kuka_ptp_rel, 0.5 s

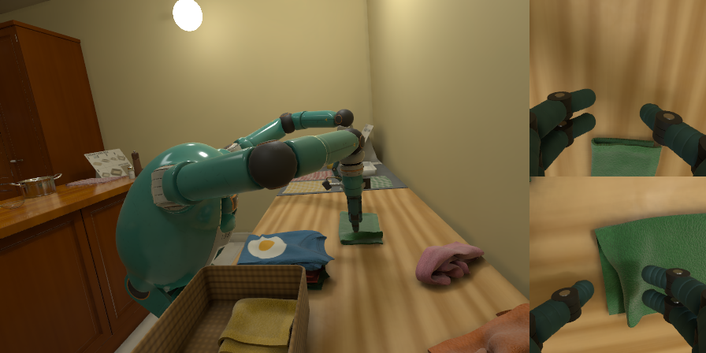R joints 123 55 -79 92 102 -84 -22, 555 -76 846, 1 11 -99, 7 99 11, 40, tips 0 -29 145, 12 28 146, -12 28 147. L joints 139 78 -100 92 -69 87 39, 556 278 899, -1 0 -100, 100 -1 -1, 37, tips 0 28 145, 12 -26 146, -12 -26 146. Torso joints 321. Base. Camera 512 -887 1156, -24 95 -18, 97 22 -12

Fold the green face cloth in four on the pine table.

R: PTP_REL {A1 -2.02, A2 0.08, A3 -0.36, A4 1.62, A5 -1.68, A6 1.74, A7 0.19}
R: GRIP(40.1)
L: GRIP(37.3)
